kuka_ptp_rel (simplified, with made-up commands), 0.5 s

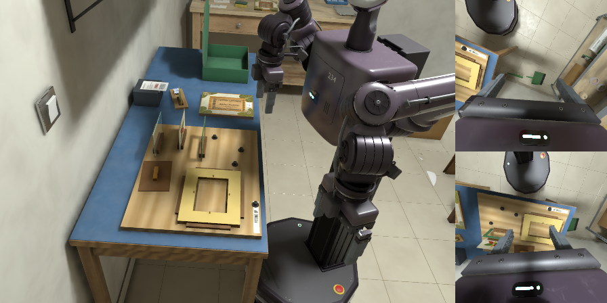R joints 153 18 -107 118 -61 55 -159, 320 -5 340, 0 0 -100, 9 100 0, 76. L joints 8 137 -7 110 -74 44 110, 361 456 311, 0 0 -100, 0 100 0, 110. Torso joints 718. Base. Camera 739 807 874, -28 -73 -63, -95 32 6

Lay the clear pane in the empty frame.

R: PTP_REL {A1 -4.23, A2 5.99, A3 -8.05, A4 0.74, A5 -3.31, A6 -7.15, A7 8.43}
R: GRIP(28.2)
L: PTP_REL {A1 0.10, A2 -0.06, A3 -0.22, A4 -0.07, A5 0.01, A6 -0.03, A7 -0.19}
